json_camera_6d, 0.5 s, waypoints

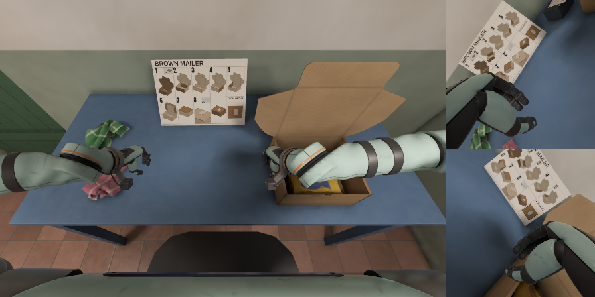R 139 58 559, 0 57 82, -25 -79 55, 20, tips 13 23 104, 18 55 105, 4 56 106. L -242 57 559, 0 57 82, -26 79 -55, 20, tips 12 -23 104, 18 -56 105, 4 -56 105. Base. Head 0 54. Camera 704, 0 -57 -82
{"right": {"position": [0.139, 0.058, 0.559], "rotation": [-0.967, 0.209, -0.142, -0.253, -0.794, 0.553], "gripper": 0.020, "thumb": [0.013, 0.023, 0.104], "index": [0.018, 0.055, 0.105], "middle": [0.004, 0.056, 0.106]}, "left": {"position": [-0.242, 0.057, 0.559], "rotation": [0.964, 0.220, -0.147, -0.265, 0.792, -0.550], "gripper": 0.020, "thumb": [0.012, -0.023, 0.104], "index": [0.018, -0.056, 0.105], "middle": [0.004, -0.056, 0.105]}, "base": [0.000, 0.000, 0.000], "head": [0.002, 0.948]}

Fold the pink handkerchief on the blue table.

{"right": {"position": [0.137, 0.058, 0.558], "rotation": [-0.968, 0.209, -0.142, -0.253, -0.789, 0.561], "gripper": 0.021, "thumb": [0.013, 0.022, 0.104], "index": [0.017, 0.056, 0.105], "middle": [0.004, 0.056, 0.106]}, "left": {"position": [-0.244, 0.057, 0.559], "rotation": [0.964, 0.217, -0.151, -0.264, 0.787, -0.558], "gripper": 0.020, "thumb": [0.012, -0.023, 0.104], "index": [0.018, -0.057, 0.106], "middle": [0.004, -0.056, 0.105]}, "base": [0.000, 0.153, 0.000], "head": [0.002, 0.948]}
